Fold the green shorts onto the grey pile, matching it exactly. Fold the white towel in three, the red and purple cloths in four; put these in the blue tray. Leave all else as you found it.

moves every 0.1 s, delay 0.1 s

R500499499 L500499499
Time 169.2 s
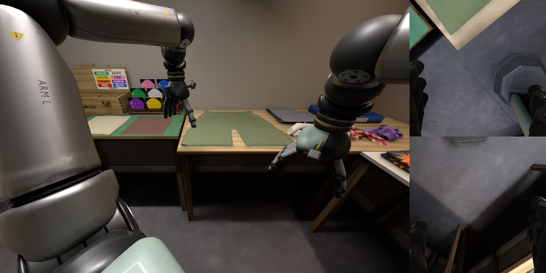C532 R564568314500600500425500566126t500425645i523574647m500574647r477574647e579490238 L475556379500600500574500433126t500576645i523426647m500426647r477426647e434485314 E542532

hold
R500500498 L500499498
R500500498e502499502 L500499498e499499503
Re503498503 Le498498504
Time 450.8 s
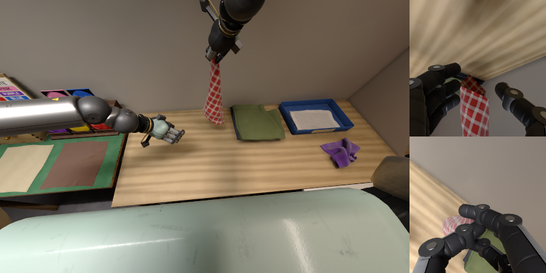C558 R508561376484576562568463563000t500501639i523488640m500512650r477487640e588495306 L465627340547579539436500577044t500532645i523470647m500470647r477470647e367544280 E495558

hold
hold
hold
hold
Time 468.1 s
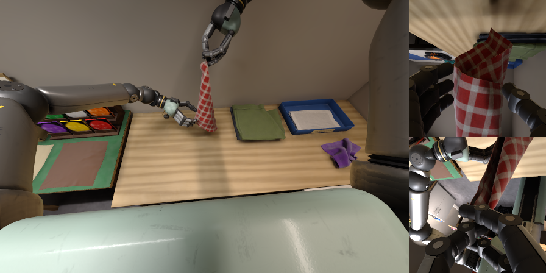C558 R501561368449570450586541470000t500504640i523488640m500516652r477487640e564504318 L486630364587547489512500599061t500540645i523461646m500462646r477461646e394554306 E495558

L515499497
L509499497
hold
hold
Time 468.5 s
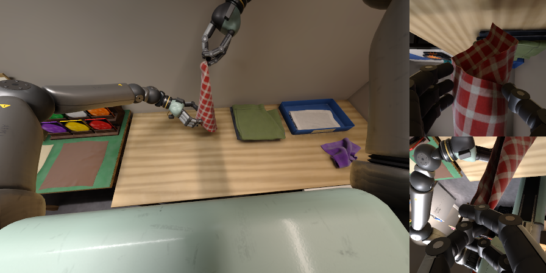C558 R501560368449570450586541470000t500503641i523488640m500516652r477487640e564504318 L491630363587547489512500599061t500540645i523461646m500462646r477461646e395554307 E495558

hold
hold
hold
hold
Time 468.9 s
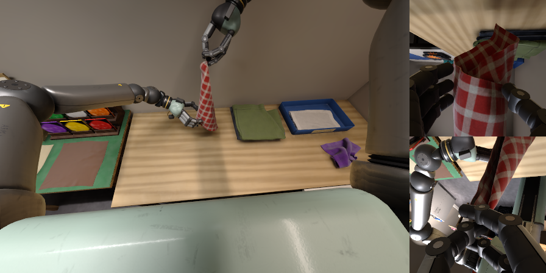C558 R501560368449570450586541470000t500504640i523488640m500516652r477487640e564504318 L491630363588547489512500599061t500540645i523461646m500462646r477461646e395554307 E495558

L500498499
hold
hold
hold
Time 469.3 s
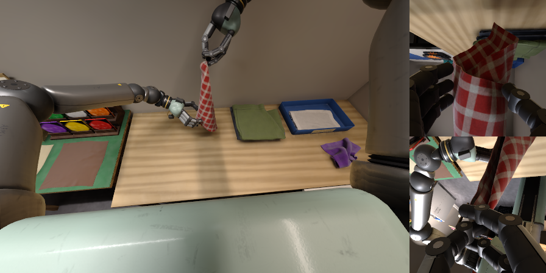C558 R501561368449570450586541470000t500503641i523488640m500516652r477487640e564504318 L490630363588547489512500599061t500540645i523461646m500462646r477461646e395554307 E495558

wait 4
Lt500497500i500503500m500503500r500503500
Lt500495500i500505500m500505500r500505500
hold
Lt500495500i500505500m500505500r500505500
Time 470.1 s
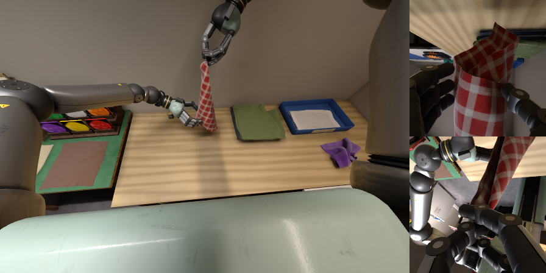C558 R501561368449570450586541470000t500504640i523488640m500516652r477487640e564504318 L490630363588547489512500599056t500538645i523464646m500465646r477464646e395554307 E495558

Lt500495500i500505500m500505500r500505500
Lt500495500i500505500m500505500r500505500
Lt500495500i500505500m500505500r500505500
Lt500495500i500505500m500504500r500505500
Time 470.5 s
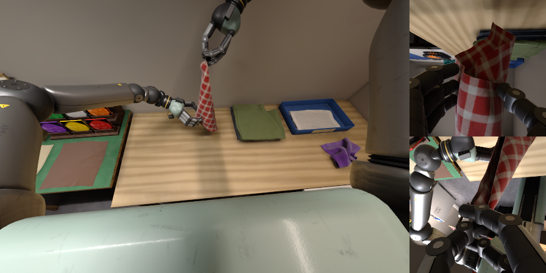C558 R501561368449570450586541470000t500503641i523488640m500516652r477487640e564504318 L491630363588547489512500599045t500533645i523470646m500470646r477469647e395554307 E495558

Lt500495500i500505500m500504500r500505500
Lt500495500i500505500m500504500r500505500
Lt500495500i500505500m500504500r500505500
Lt500495500i500505500m500504500r500505500
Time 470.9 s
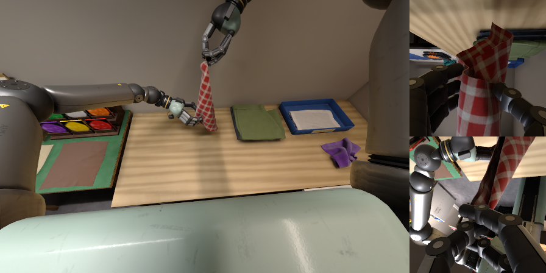C558 R501561368449570450586541470000t500504640i523488640m500516652r477487640e564504318 L491630363588547489512500599036t500528645i523475646m500474646r477475647e395554307 E495558

Lt500495500i500505500m500504500r500505500
Lt500495500i500505500m500504500r500505500
Lt500495500i500505500m500504500r500505500
Lt500495500i500505500m500504500r500505500
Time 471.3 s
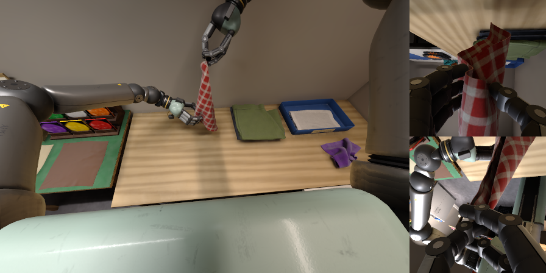C558 R501561368449570450586541470000t500503641i523488640m500516652r477487640e564504318 L491630363588547489512500599026t500522645i523481646m500479646r477481647e395554307 E495558

Lt500495500i500505500m500504500r500505500
Lt500495500i500505500m500504500r500505500
Lt500495500i500505500m500504500r500505500
Lt500495500i500505500m500504500r500505500
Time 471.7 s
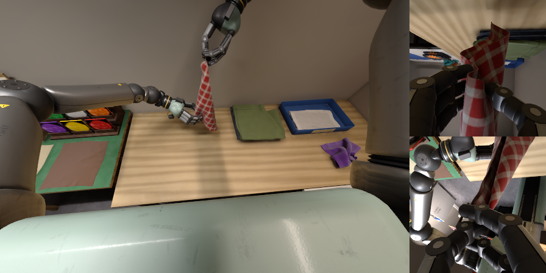C558 R501561368449570450586541470000t500504641i523488640m500516652r477487640e564504318 L491630363588547489512500599016t500517645i523487647m500484646r477486647e395554307 E495558

Lt500495500i500505500m500504500r500505500
Lt500495500i500505500m500504500r500505500
Lt500495500i500505500m500504500r500505500
Lt500495500i500505500m500504500r500505500
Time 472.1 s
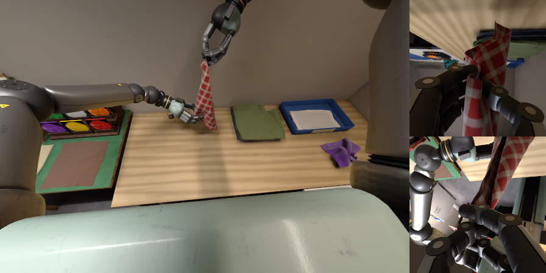C558 R501561368449570450586541470000t500504640i523488640m500516652r477487640e564504318 L491630363588547489512500599006t500512645i523492647m500488646r477492647e395554307 E495558

Lt500495500i500505500m500504500r500505500
Lt500495500i500505500m500505500r500506500
Lt500494500i500504500
Lt500495499m500506499
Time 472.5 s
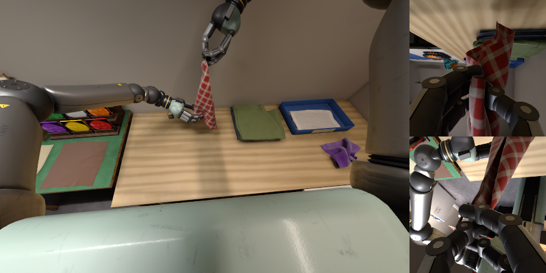C558 R501561368449570450586541470000t500503641i523488640m500516652r477487640e564504318 L491630363588547489512500599002t500509646i523498647m500490647r477497647e395554307 E495558

Lt500494497i500502499m500504498r500503498
Lt500483492i500508497m500511496r500509496
Lt500474485i500513494m500516493r500514493
Lt500471482i500513493m500519492r500515493
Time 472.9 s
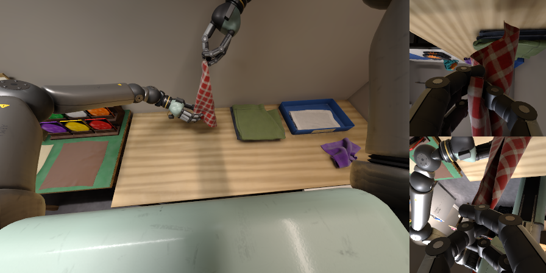C558 R501561368449570450586541470000t500504640i523488640m500516652r477487640e564504318 L491630363588547489512500599001t500507646i523503645m500489648r477501646e395554307 E495558

hold
Lt500475483r500507496
Lt500477485i500501500
Lm500524490
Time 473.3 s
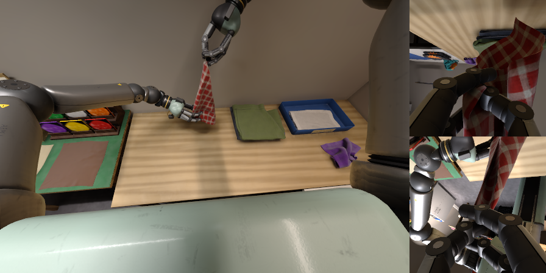C558 R501561368449570450586541470000t500503641i523488640m500516652r477487640e564504318 L491630363588547489512500599000t500500643i523513640m500484649r477510642e395554307 E495558

Lt500481487
hold
hold
hold
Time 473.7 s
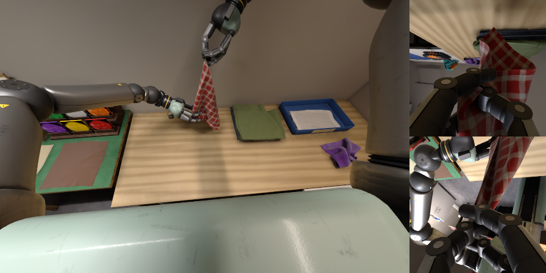C558 R501561368449570450586541470000t500504641i523488640m500516652r477487640e564504318 L491630363588547489512500599000t500498642i523513640m500483650r477510642e395554307 E495558

hold
hold
hold
hold
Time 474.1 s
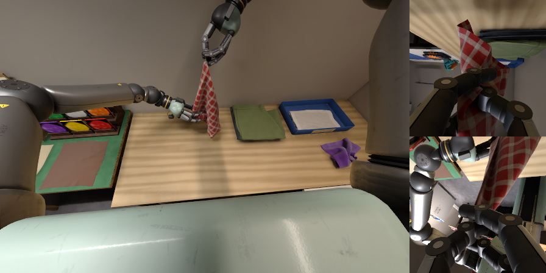C558 R501561368449570450586541470000t500504640i523488640m500516652r477487640e564504318 L490630363588547489512500599000t500498642i523513640m500483650r477510642e395554307 E495558

hold
hold
hold
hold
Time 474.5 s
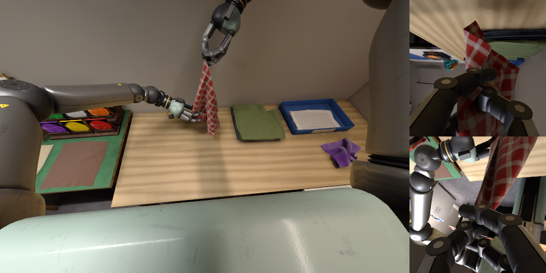C558 R501561368449570450586541470000t500504641i523488640m500516652r477487640e564504318 L490630363588547489512500599000t500498642i523513640m500483650r477510642e395554307 E495558

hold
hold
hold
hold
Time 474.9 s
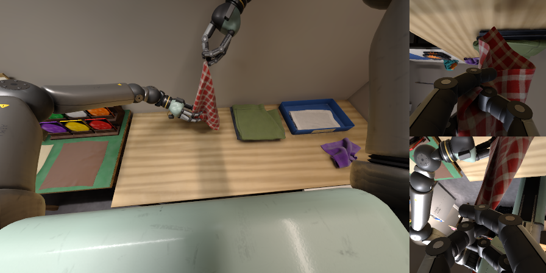C558 R501561368449570450586541470000t500504640i523488640m500516652r477487640e564504318 L490630363588547489512500599000t500498642i523513640m500483650r477510642e395554307 E495558

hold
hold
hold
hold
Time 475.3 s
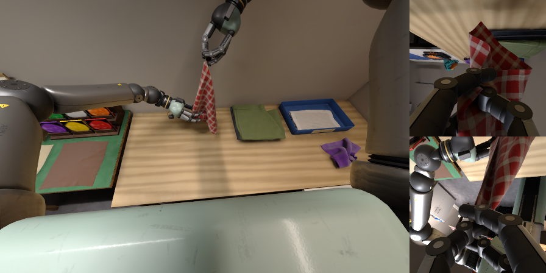C558 R501561368449570450586541470000t500503641i523488640m500516652r477487640e564504318 L491630363588547489512500599000t500498642i523513640m500483650r477510642e395554307 E495558

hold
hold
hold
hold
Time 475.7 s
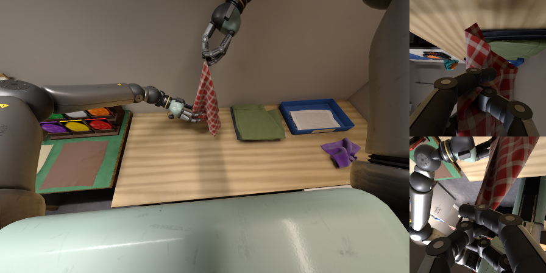C558 R501561368449570450586541470000t500504641i523488640m500516652r477487640e564504318 L491630363588547489512500599000t500498642i523513640m500483650r477510642e395554307 E495558

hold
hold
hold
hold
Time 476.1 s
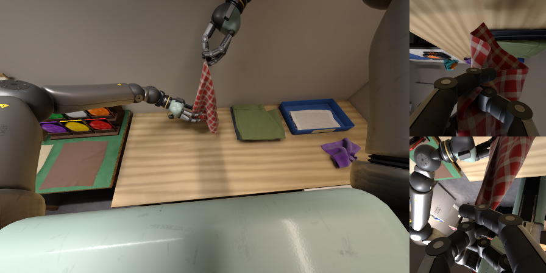C558 R501561368449570450586541470000t500505640i523488640m500516652r477487640e564504318 L491630363588547489512500599000t500498642i523513640m500483650r477510642e395554307 E495558

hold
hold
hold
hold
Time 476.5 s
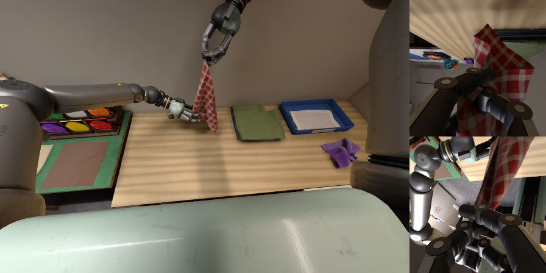C558 R501561368449570450586541470000t500503641i523488640m500516652r477487640e564504318 L491630363588547489512500599000t500498642i523513640m500483650r477510642e395554307 E495558

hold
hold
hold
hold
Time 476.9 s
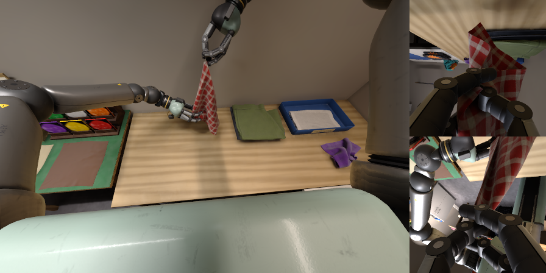C558 R501561368449570450586541470000t500504641i523488640m500516652r477487640e564504318 L490630363588547489512500599000t500498642i523513640m500483650r477510642e395554307 E495558

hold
R506501501502507499500 L491495501503498503500
R511502504504514498500 L482490503506495507500
R514502504505516498500 L478487503507494509500
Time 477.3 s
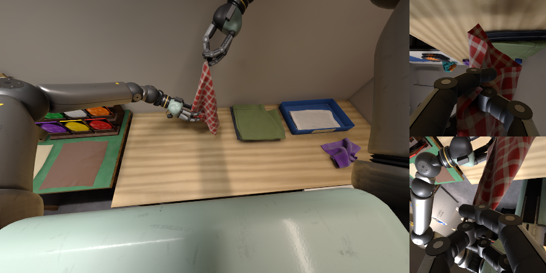C558 R503561369446572457584540463000t500504640i523488640m500516652r477487640e571503317 L487628364585552495508497600000t500498641i523513640m500483650r477511641e392550305 E495558

R514502504505516498500 L479486503507494509500
R513503505505516498500 L478487504507494509500
R512504505505516498500 L478488505507494509500
R511506505505516498500 L479486505506494509500
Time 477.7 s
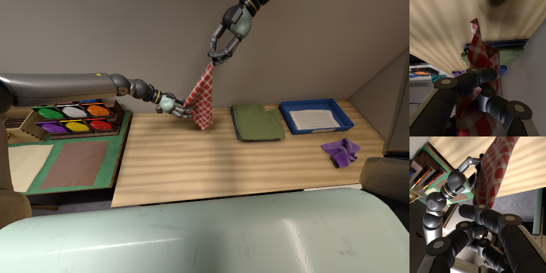C558 R508563373440577477574541447000t500503641i523488640m500516652r477487640e586506314 L477623367578562508500487599000t500497641i523513640m500483650r477513640e385540300 E495558

R510507504505515498500 L481484504506495509500
R509507504504515498500 L482482504507495509500e491487490
R508507504505516498500 L483482505507494509500t500484489e492486490
R508508504505516498500 L482483505506494509500e494485491
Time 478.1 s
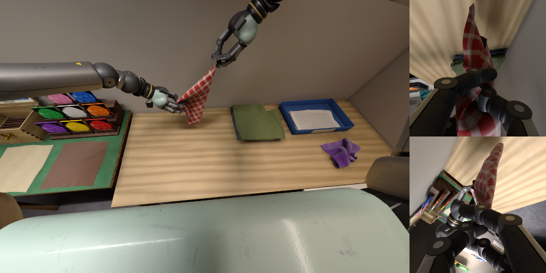C558 R512567376440580497561544434000t500504640i523488640m500516652r477487640e598511311 L468617370567571521494477597000t500497641i523513640m500483650r477513640e381533295 E495558

R508508504505516498500 L482483504506494509500e496485492
R506509505505516499500 L484482505507494509500e497484492
R504510504505516498500 L486481505507494509500e499482493
R504511504505516498500 L486480505507494509500
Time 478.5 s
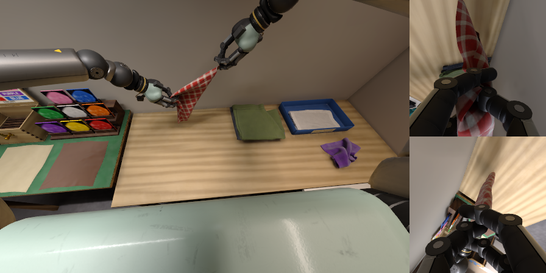C558 R515571379443581517545547424000t500503640i523488640m500516652r477487640e606515308 L461609373555576534489466594000t500497641i523513640m500483650r477513640e378526290 E495558

R504510504505516498500 L486479505507494509500
R504511504505515498500 L486480505506494509500
R503511505505515498500 L487480505506494509500
R501512505505516498500 L489480505507495509500
